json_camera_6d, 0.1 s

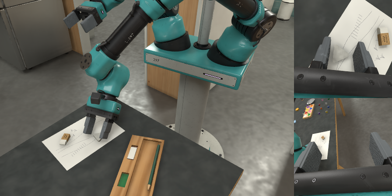R -245 -258 823, -59 71 -39, -75 -31 58, 94. L -155 105 719, -26 96 -13, -93 -22 29, 45. Camera 549, 0 -79 -61
{"right": {"position": [-0.245, -0.258, 0.823], "rotation": [-0.289, -0.638, -0.714, -0.753, -0.309, 0.581], "gripper": 0.094}, "left": {"position": [-0.155, 0.105, 0.719], "rotation": [-0.245, -0.193, -0.950, -0.933, -0.218, 0.285], "gripper": 0.045}}

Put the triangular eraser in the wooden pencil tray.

{"right": {"position": [-0.245, -0.258, 0.823], "rotation": [-0.289, -0.638, -0.714, -0.753, -0.309, 0.581], "gripper": 0.094}, "left": {"position": [-0.155, 0.105, 0.719], "rotation": [-0.249, -0.194, -0.949, -0.931, -0.222, 0.290], "gripper": 0.043}}
